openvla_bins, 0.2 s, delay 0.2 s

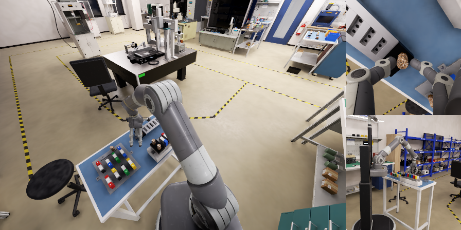R -255 129 896, 1 70 72, -2 72 -70, 28, tips 0 -27 176, 30 123 159, 0 25 178, -30 125 157. Base. Camera 810, 0 -70 -72

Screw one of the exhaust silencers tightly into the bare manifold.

128 128 128 128 130 130 34 128 131 128 128 128 128 128 125 128 128 128 128 128 128 128
